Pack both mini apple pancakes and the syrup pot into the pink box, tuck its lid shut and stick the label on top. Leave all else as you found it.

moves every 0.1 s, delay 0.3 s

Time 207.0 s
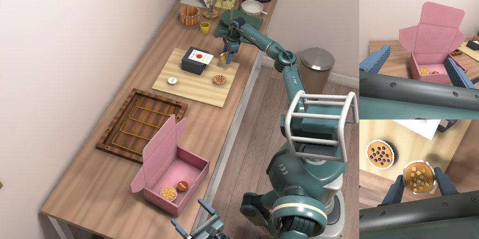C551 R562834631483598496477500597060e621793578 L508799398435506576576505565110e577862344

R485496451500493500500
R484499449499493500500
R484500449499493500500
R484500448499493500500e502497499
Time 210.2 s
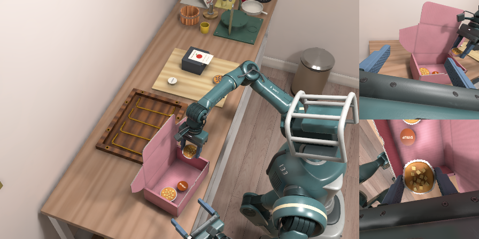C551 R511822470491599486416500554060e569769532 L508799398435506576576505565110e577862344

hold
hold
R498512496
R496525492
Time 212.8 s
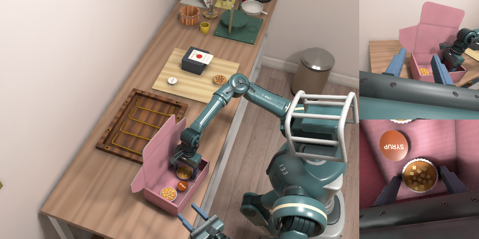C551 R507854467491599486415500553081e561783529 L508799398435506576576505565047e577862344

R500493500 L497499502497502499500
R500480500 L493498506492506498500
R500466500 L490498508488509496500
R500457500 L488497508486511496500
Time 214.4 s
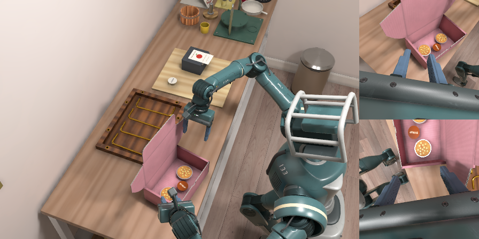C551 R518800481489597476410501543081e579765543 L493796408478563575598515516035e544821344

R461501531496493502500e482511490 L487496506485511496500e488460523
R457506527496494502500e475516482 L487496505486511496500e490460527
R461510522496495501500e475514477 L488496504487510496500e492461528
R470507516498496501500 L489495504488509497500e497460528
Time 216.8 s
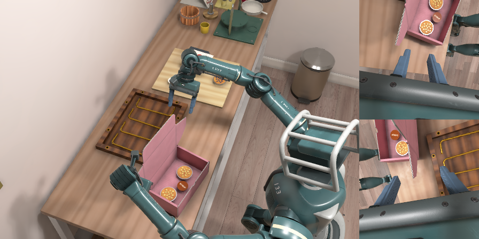C551 R503793505483591463410500543081e581772518 L470792417517591537591500459035e512783360

B499520480
B500514485
B500508491
hold
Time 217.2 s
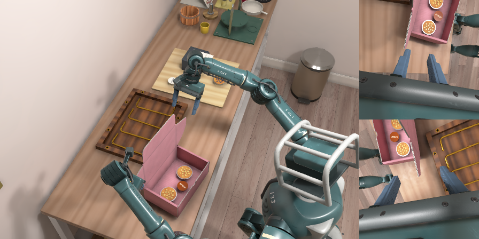C551 R506793505479591465414500551081e585772510 L465792419520591536587500450035e502783359

hold
hold
hold
hold
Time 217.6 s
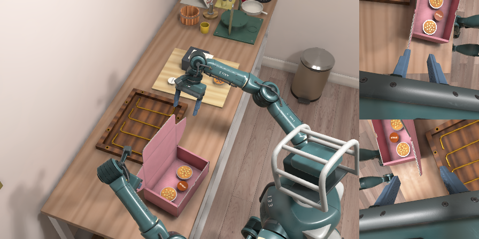C551 R507793504478591466415500553081e586772507 L464792420522591535585500448035e499783359

R500502500500500500460 L499501501500500500487
R502511502500501500460 L493506505
R504520504500502501460 L486512509e502496512
R501524501500501501460 L487517512500501501500
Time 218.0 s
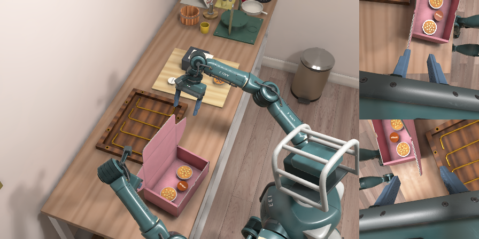C551 R507793504478591466415500553080e586772507 L464792420521591535585500448035e499783359

R497523495500500500464 L493519512
R495522491 L498521509
R495521492 L502520507
R496520493 L505518508
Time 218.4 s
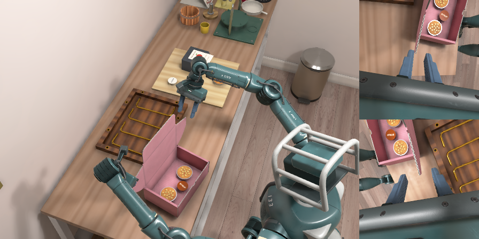C551 R508801505477591466416499554045e591775513 L459797424521591535585501447022e499783363

R496517493 L504518507
R497510496 L504518506
L503515505
L502508503
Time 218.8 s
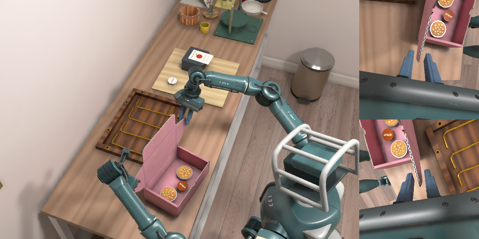C551 R506811501478591466416499554022e591779515 L460806428521591535585501447022e498788361

hold
hold
L500500500
R500500500500500500495 L500500500500500500495
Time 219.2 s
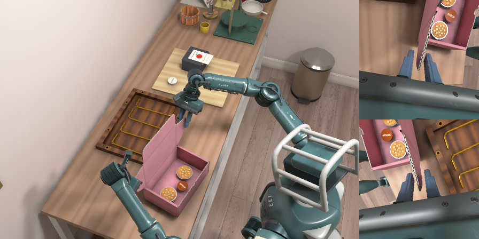C551 R505812501477591466416499554022e590780515 L461811430521591535585501447022e497791360

hold
L500500500500500500495
R500500500500500500495 L500500500500500500495
L500500500500500500496
R500500500500500500497 L500500500500500500497
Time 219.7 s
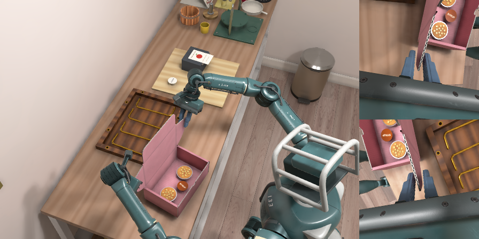C551 R505812501477591466416499554017e590780515 L461811430521591535585501447014e497791360

L500500500500500500497
R500500500500500500497
L500500500500500500497
R500500500500500500497
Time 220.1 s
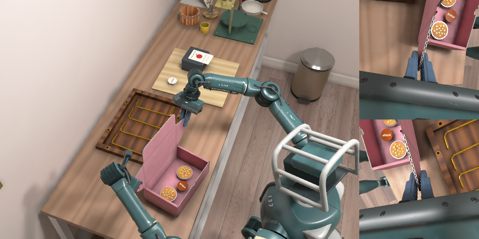C551 R505812500477591466416499554008e590780515 L461811430521591535585501447004e497791360

hold
L500500500500500500505
R501500500500501500505 L501500500500499500500
R503500498500506500500 L503500499500494500500
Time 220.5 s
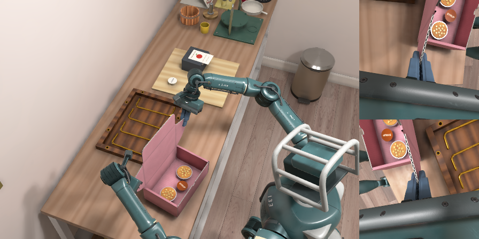C551 R505812500477591466416499554003e590780515 L461811430521591535585501447002e497791360

R505500496500512500500 L505500498500488500500
R506501494500515500500 L507500497500485500500
R506501494500517500500 L508500497500483500500
R506501493500518500500 L509500497500482500500
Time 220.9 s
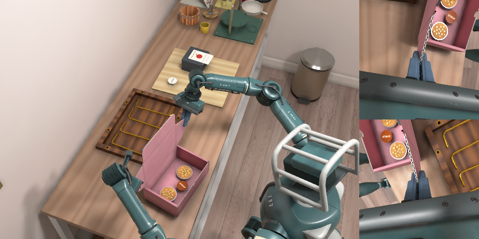C551 R506812500475591468420499560003e592780516 L462811429519591536588501452003e497792358

R506501493500518500500 L509501498500482500500
R505501492500518500500e514490502 L509501499500481500500
R505501492500519500500e512486499 L509501499500481501500
R504502491500519501500e510487498 L509501499500481501500
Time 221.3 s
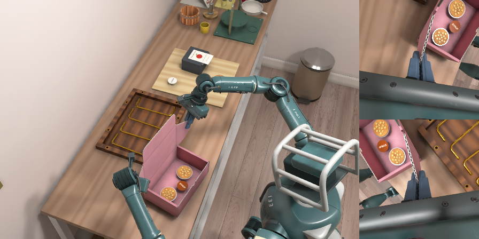C551 R509812497467591475438499578003e599778519 L466811428508591540597501477003e497793349

R504502491501519501500e508489498 L510501500500481501500
R504502491501519500500 L510501501501481501500
R503502491500519500500 L510501501501481501500
R503502491500518501500 L509501502501482500500
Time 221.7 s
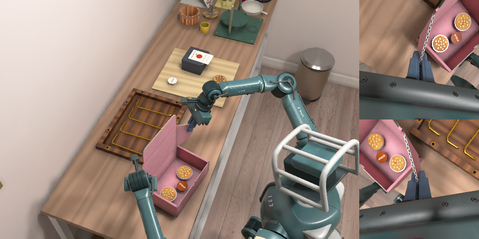C551 R511812494459590486462497593003e605773520 L470811427495591542600503505003e498794342

R502503491500518501500 L509502502501482500500
R502503490500519501500 L509502502501481500500
R501503490500519500500 L509502503501481500500
R501503490500519501500 L509502504501481501500
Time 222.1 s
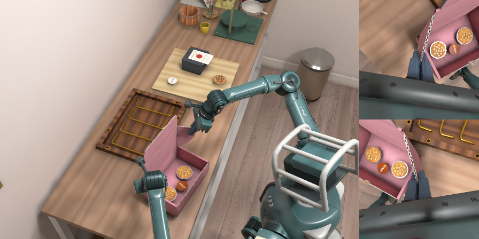C551 R512813490455589498489496599003e607768518 L474812428482589541594504533003e499793338

R501504491500518502500 L509503504501481501500
R500504491500518502500e493486484 L509503504502482501500e500492507
R499504491499519501500e491485482 L508503504502481500500
R499505491499519502500 L508503505503481501500
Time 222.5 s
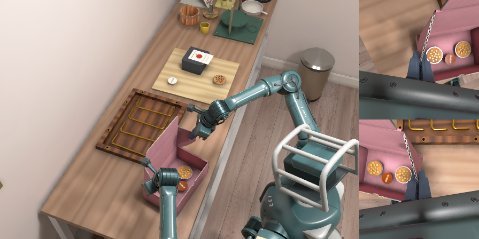C551 R513813485454588512518496598003e606762513 L478812429470588537581504558003e499791339

R500506491500518504500 L509504504504482502500
R502509490501517507500 L510507503505484503500
R504511490502515509500 L511510501507485505500
R509517490504510511500 L512515497508490509500
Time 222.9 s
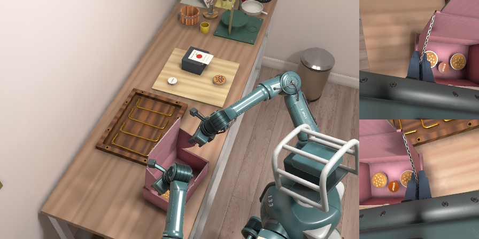C551 R513814481454586524544499590003e603756506 L482814431458585531562501579003e499789342

R512522492506505513500 L512521493509496512500
R513525494508501513500 L511524491508500513500
R511526496509498512500 L508525492507502514500
R509525498509498510500 L505525493505502513500
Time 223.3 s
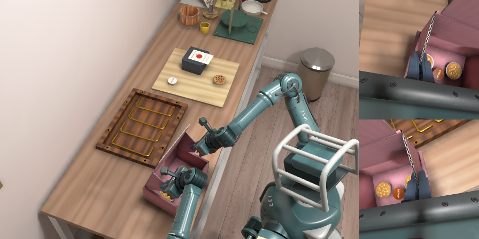C551 R515819476445575537558503581003e601751500 L488818431444576533548497588003e499789342

R507522499507498508500 L503521494503502510500
R504514500503499505500e490504495 L501513497501500506500
L500505499500499502500
hold
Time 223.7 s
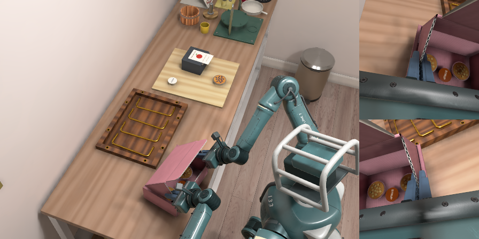C551 R519829474432558544555501584003e597750495 L492828428432558544552498585003e500797335

hold
R501501500500500499531
R502500499498500499500
R504500498492500499500
R505500497486499499500
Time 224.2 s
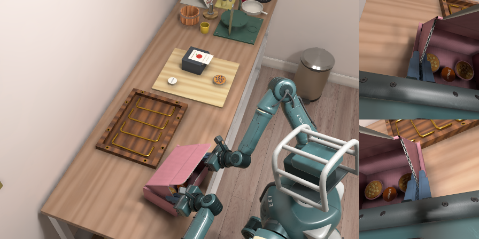C551 R520831474429555544554501584003e595751494 L492830427430555545553499585003e500800334

R507500495483498499500
R509500494482498498500
R509499493481498498500e524507523
R509498493481499499500e524508521
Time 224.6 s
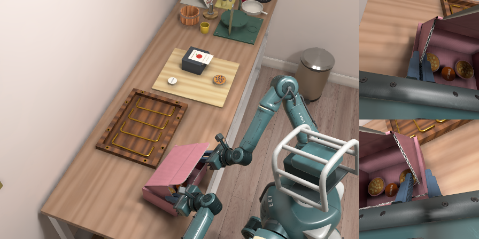C551 R522831473430561538553510584030e599752499 L492830427429556544552499585003e500799335

R509498494482499499500e524511521
R508498495482498498500e524514521
R507497497481498498500e525514520
R506496498481498498500
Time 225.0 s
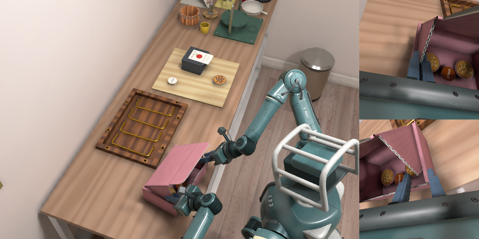C551 R526830470431570517552532579034e609755509 L492830427429556544552499585003e499799335

R505495499482498498500
R504495499482498499500
R504494500481499499500
R503494502482499498500
